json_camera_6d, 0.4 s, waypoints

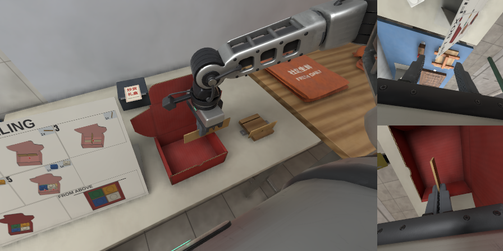R 38 15 494, 1 60 80, -42 -72 55, 2. L -490 -37 246, -30 71 64, 47 69 -54, 60. Base. Head -26 52. Camera 529, 0 -62 -79
{"right": {"position": [0.038, 0.015, 0.494], "rotation": [-0.907, 0.339, -0.250, -0.421, -0.721, 0.550], "gripper": 0.002}, "left": {"position": [-0.490, -0.037, 0.246], "rotation": [0.828, -0.142, 0.543, 0.475, 0.692, -0.543], "gripper": 0.060}, "base": [0.000, 0.000, 0.000], "head": [-0.454, 0.906]}

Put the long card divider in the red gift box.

{"right": {"position": [-0.015, 0.036, 0.490], "rotation": [-0.911, 0.323, -0.257, -0.413, -0.716, 0.562], "gripper": 0.000}, "left": {"position": [-0.490, -0.037, 0.247], "rotation": [0.828, -0.142, 0.543, 0.475, 0.692, -0.544], "gripper": 0.060}, "base": [0.000, 0.000, 0.000], "head": [-0.454, 0.906]}
